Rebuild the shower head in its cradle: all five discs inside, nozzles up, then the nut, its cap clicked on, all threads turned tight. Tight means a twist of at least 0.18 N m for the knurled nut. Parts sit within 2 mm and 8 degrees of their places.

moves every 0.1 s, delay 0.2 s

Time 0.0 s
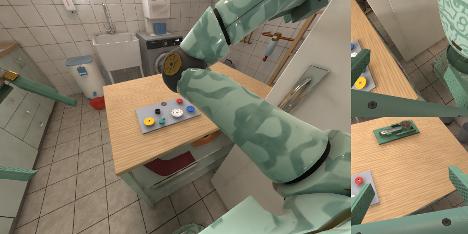C546 R560514349504562578595474515110e503527309 L450539278581559506477540411110e375555230

hold
R500499499 B500501499
B501505497
L500499499 B503510493
B505515489
B506520485
R500500500 B508525482
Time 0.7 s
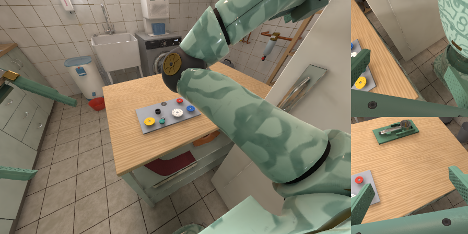C546 R560514349504562578595474515110e504527309 L450539278581559506477540411110e376555229

B509529479
B511534475
B512539471
B514543469
B515547466
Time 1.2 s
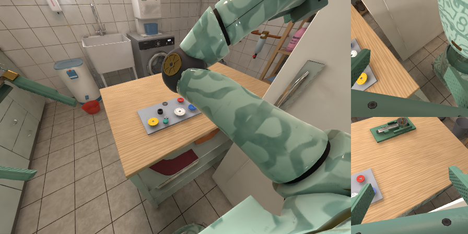C546 R560514349504562578595474515110e504527309 L450539278581559506477540411110e377555228

B516550463
B518554460
B519557458
B520560456
B522564453
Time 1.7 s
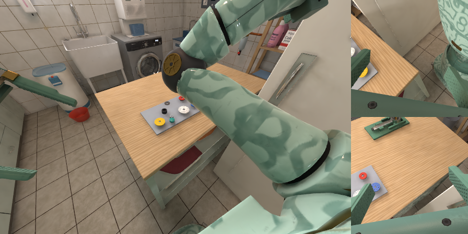C546 R560514349504562578595474515110e505527310 L450539278581559506477540411110e378555228

B522566452
B523567451
B524569449
B524571448
B524572447
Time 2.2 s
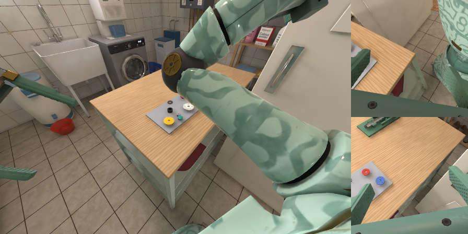C546 R560514349504562578595474515110e505527310 L450539278581559506477540411110e379555228

B525572447
B525572446
B525573446
B525574446
B525573447
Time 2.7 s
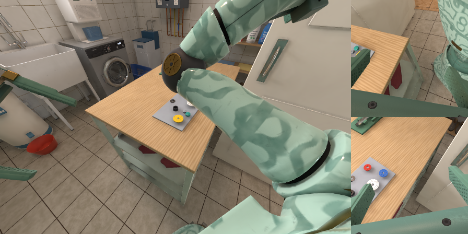C546 R560514349504562578595474515110e505527310 L450539278581559506477540411110e379555227

B524571448
B524570448
B523567450
B523566452
L501500500 B522564453
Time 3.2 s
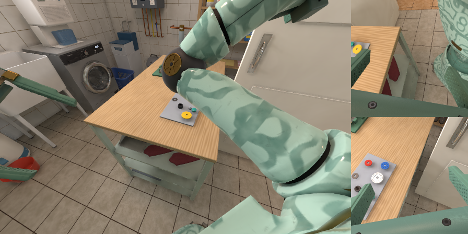C546 R560514349504562578595474515110e505527310 L450539278581559506477540411110e379555228

B521562454
B520559456
B518556459
B517552462
B516549465
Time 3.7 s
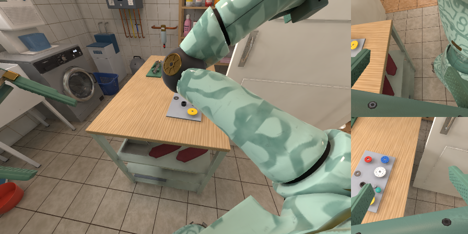C546 R560514349504562578595474515110e505527310 L450539278581559506477540411110e378555228

B514545468
B513541470
B511536474
B510531477
B508526480
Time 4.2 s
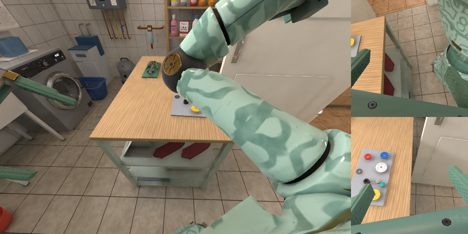C546 R560514349504562578595474515110e505527310 L450539278581559506477540411110e377555229

B507522484
B505517488
B504512491
B502507495
B501504498
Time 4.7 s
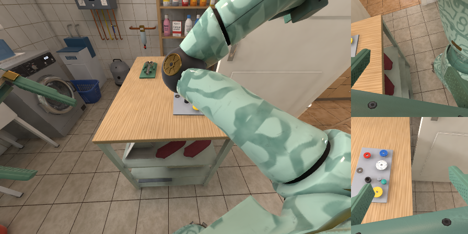C546 R560514349504562578595474515110e504527309 L450539278581559506477540411110e376555229

B501504497
B502508494
B504513491
B506518487
B507523483
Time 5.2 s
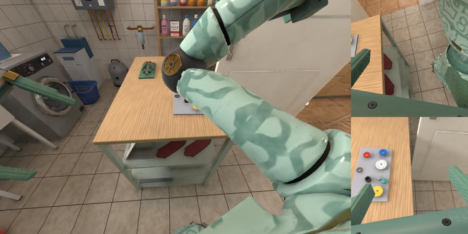C546 R560514349504562578595474515110e503527309 L450539278581559506477540411110e376555229

B508528479
B510533476
B512537473
B513541469
B515546466
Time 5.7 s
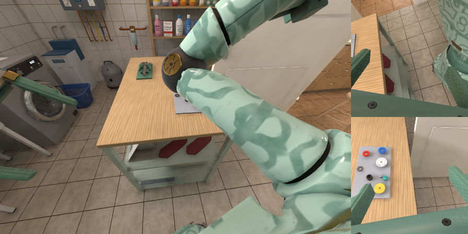C546 R560514349504562578595474515110e504527310 L450539278581559506477540411110e377555229

R500499499 B516549464
B518553461
B519557458
B520560455
B521563454
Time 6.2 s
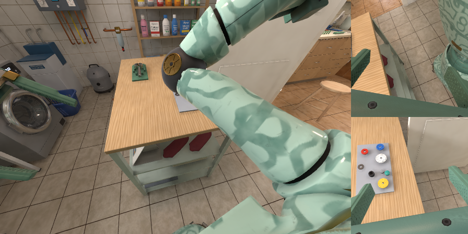C546 R560514349504562578595474515110e505527310 L450539278581559506477540411110e378555228

B522565452
B523567450
B523568449
B524571448
B524572447
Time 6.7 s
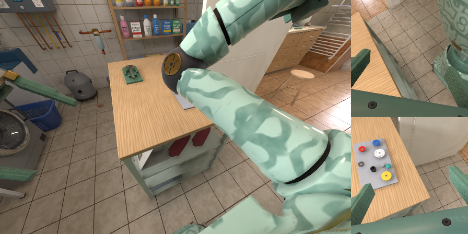C546 R560514349504562578595474515110e505527310 L450539278581559506477540411110e379555228

B525572446
B525573446
B525574446
B525573446
B525573446
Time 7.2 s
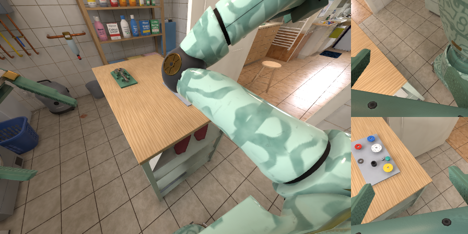C547 R560514349504562578595474515110e505527310 L450539278581559506477540411110e379555228

B524571447
B524570448
B524569449
B523567451
B522565452
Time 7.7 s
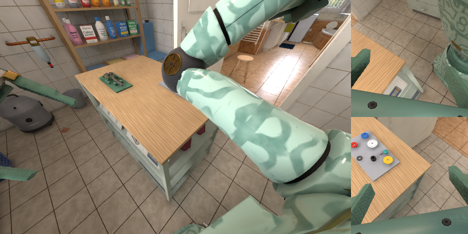C546 R560514349504562578595474515110e505527310 L450539278581559506477540411110e379555228

B521562453
B520560455
B518557458
B517553461
B516549464
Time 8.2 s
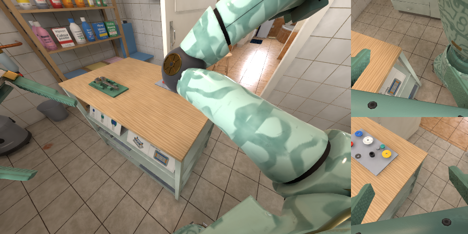C546 R560514349504562578595474515110e505527310 L450539278581559506477540411110e378555228

B515546467
B513542469
B512537473
B511533476
B509528479
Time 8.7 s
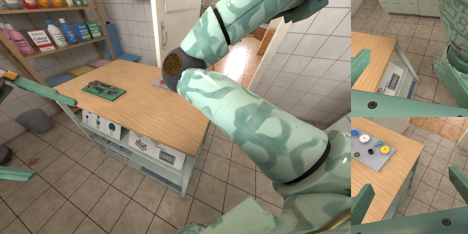C546 R560513349504562578595474515110e505527310 L450539278581559506477540411110e378555229

B507523483
B505519486
B504514490
B503509494
hold
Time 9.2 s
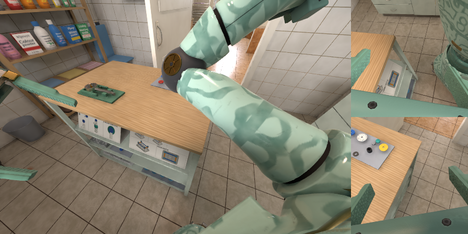C546 R560514349504562578595474515110e504527309 L450539278581559506477540411110e376555229

hold
hold
hold
hold
hold
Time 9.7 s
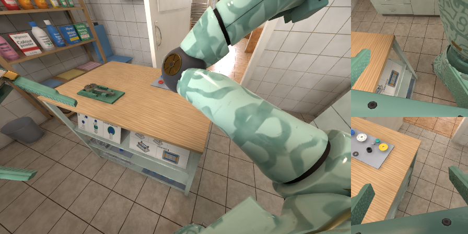C546 R560514349504562578595474515110e503527309 L450539278581559506477540411110e375555230

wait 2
B501500500
B502501500
B503502501
B505503501
B506503501
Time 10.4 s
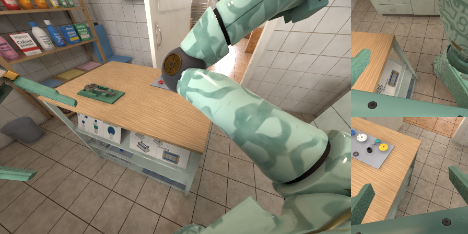C546 R560514349504562578595474515110e503527309 L450539278581559506477540411110e375555230

B507504501
B509505501
B511506501
B512506502
B512506502
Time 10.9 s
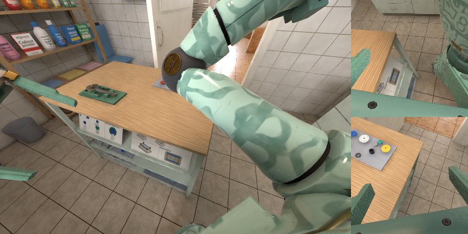C546 R560514349504562578595474515110e503527309 L450539278581559506477540411110e375555230

B514507502
B515508503
B516509503
B518510503
B519510503
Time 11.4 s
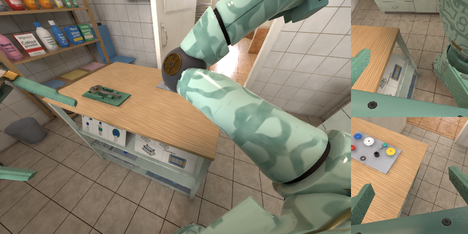C546 R560514349504562578595474515110e503527309 L450539278581559506477540411110e375555230

B519510503
B520511503
B522511503
B522512503
B523512504
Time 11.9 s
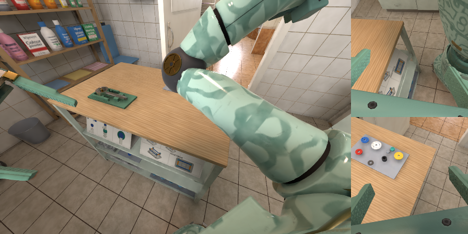C546 R560514349504562578595474515110e503527309 L450539278581559506477540411110e375555230

B524512504
B524513504
B524513504
B525513504
B526514504
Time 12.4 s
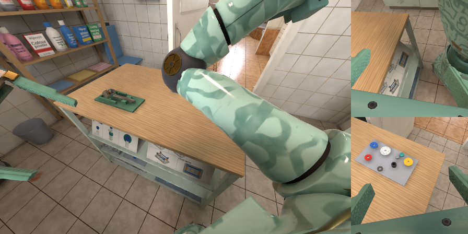C547 R560514349504562578595474515110e503527309 L450539278581559506477540411110e375555229

B526514504
B526514504
B526514504
B526514504
B526514504
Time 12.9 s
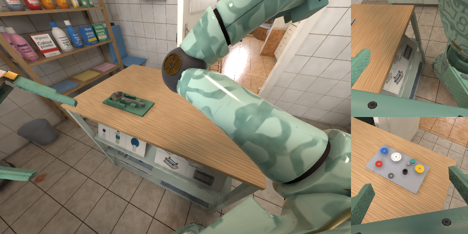C546 R560514349504562578595474515110e504527309 L450539278581559506477540411110e375555230

B526514504
B526514504
B526513504
B526513504
B525513504
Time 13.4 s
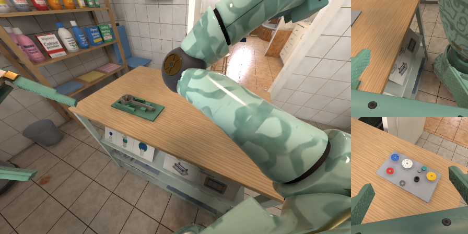C546 R560514349504562578595474515110e503527309 L450539278581559506477540411110e375555230

B525514504
B524513504
B523512504
B523512504
B522512504
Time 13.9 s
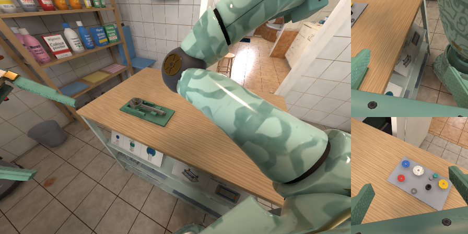C546 R560514349504562578595474515110e504527309 L450539278581559506477540411110e376555230

B521511503
B521511503
B520511503
B518510503
B517509503
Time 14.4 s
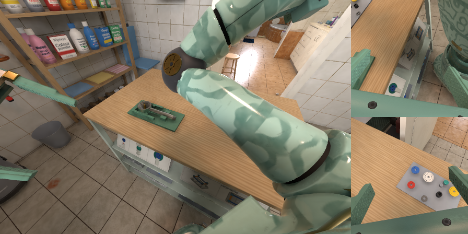C546 R560514349504562578595474515110e503527309 L450539278581559506477540411110e375555230

B517509503
B516508502
B514507502
B512507502
B511506502
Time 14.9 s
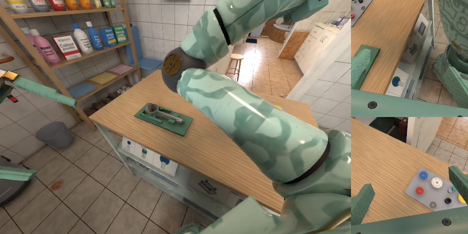C547 R560514349504562578595474515110e504527309 L450539278581559506477540411110e376555230

B510505502
B509505501
B508504501
B506503501
B505502501
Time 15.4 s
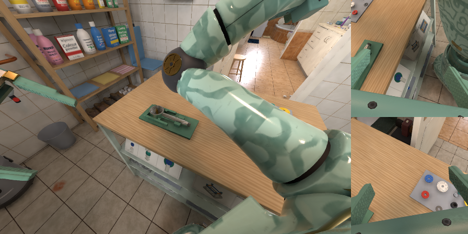C547 R560514349504562578595474515110e504527309 L450539278581559506477540411110e375555229

B504502500
hold
hold
hold
hold
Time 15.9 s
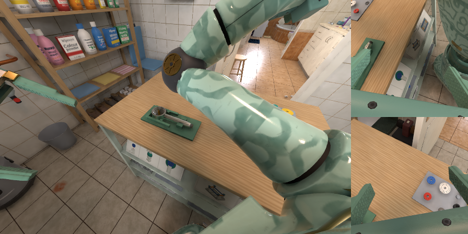C547 R560514349504562578595474515110e504527309 L450539278581559506477540411110e376555229

hold
hold
R502500499500501500500
R505500498499503500500
R511501497498507501500
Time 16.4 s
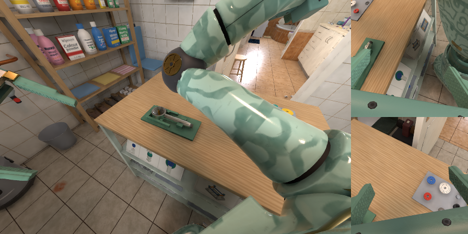C546 R560514349504562578595474515110e504527309 L450539278581559506477540411110e375555230

R517502495497512501500
R524503492496517501500
R530503489495521501500
R535503485495526501500
R538501481496531500500e523515517
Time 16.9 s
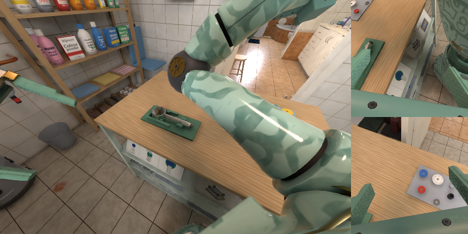C546 R566514347516565574597476500110e507530313 L450539278581559506477540411110e375555230

R540498476497535499500e527517518
R540495471499540497500e531520518
R540491465501544494500e535523517
R536486459503547490500e540525516
R529481454506550486500e544526514
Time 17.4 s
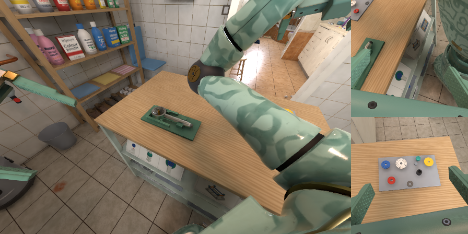C546 R586514336553569549581475447110e520537322 L450539278581559506477540411110e375555230

R520475452510552481500e550527512
R508469451513552475500e554526508
R495466452515551468500e557525504
R480464455517551460500e560525499
R464466463517548452500e563522494
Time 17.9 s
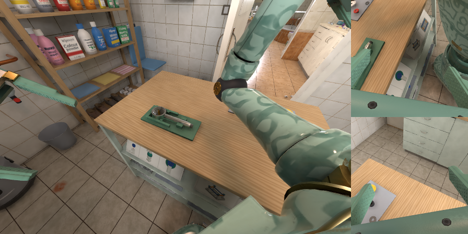C547 R598503312589545489500476403110e544550328 L450539278581559506477540411110e375555229

R448470469517546444500e565517488
R431480474516544437500e567510483
R415496479514544434500e566500479
R404518485514547434500
R401543494516550437500
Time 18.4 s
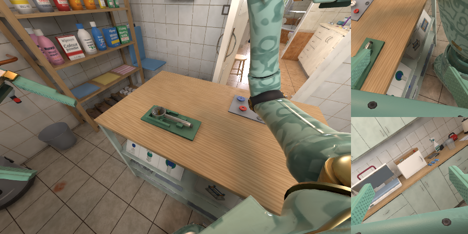C546 R576488294561485422434544440110e576559324 L450539278581559506477540411110e375555230

R411567507519552444500e555475471
R431583523523551452500e550471469
R456591538526548458500e543471468
R481592551528545462500e538473466
R506589560529542464500e533475465
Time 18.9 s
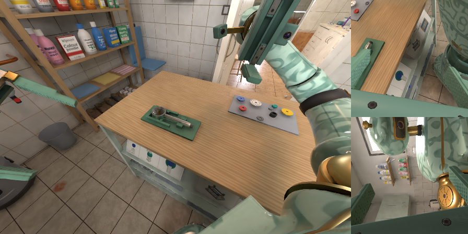C546 R530514295460500409494600502110e605550311 L450540278581559506477540411110e375555230

R528581564528538466500e530478464
R547571563527535468500
R561560560526532470500
R571548552524528472500e520485462
R576538544522525473500e516490464
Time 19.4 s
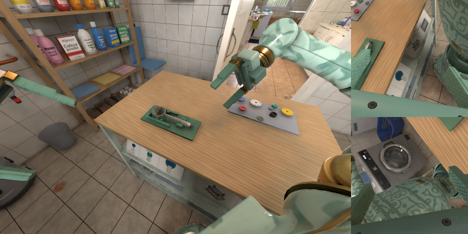C546 R535558326433568469564573523110e622538292 L450539278581559506477540411110e375555230

R578528536520522475500e513492466
R576520527518519477500e511490466
R571513519516515479500e508494471
R564508513514513481500e506496474
R556504508512511484500e505496475
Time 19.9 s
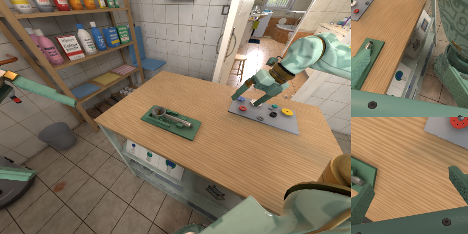C546 R573577348468592523595531507110e630532274 L450539278581559506477540411110e375555230

R547501504509508487500e503495480
R537499502507506489500e502497485
R528499500506505491500e501499489
R519499500504503494500
R510499499502501497500
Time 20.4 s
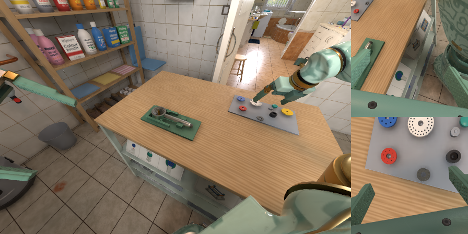C546 R601580352499590543600505492110e632530262 L450539278581559506477540411110e375555230

hold
hold
hold
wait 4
R500506500
R500514500
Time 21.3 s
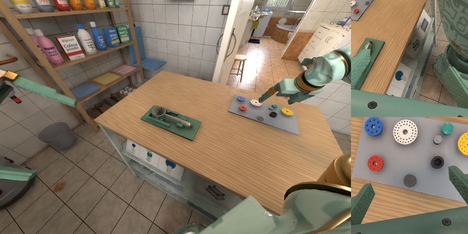C546 R606580352505588546599500489110e632530259 L450539278581559506477540411110e375555230

R500521499
R500524499
R500521499
R501516499
R500509499
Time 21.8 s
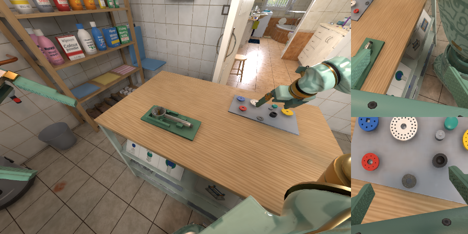C546 R606588352505589546599500489110e632530260 L450539278581559506477540411110e375555230

hold
hold
hold
R498508502500500499460
R496516505500500499460
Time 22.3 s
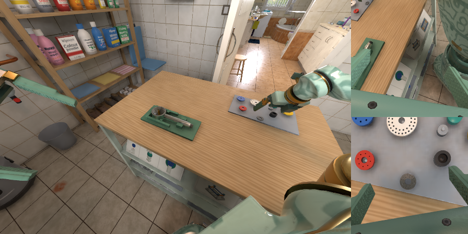C546 R606592352505589546599500490110e632531260 L450539278581559506477540411110e375555230

R495521505500500500460
R496520503501501500466
R498518501
R499514500500500500500
R500509500
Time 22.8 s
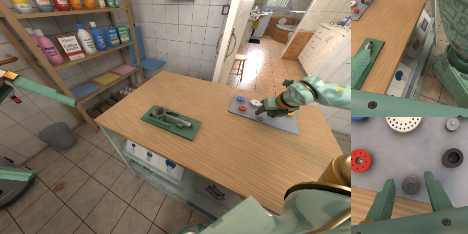C546 R603601354505588547599500489044e632532265 L450539278581559506477540411110e375555230

R500505499
hold
hold
R501500500
R501500500500500500481
hold
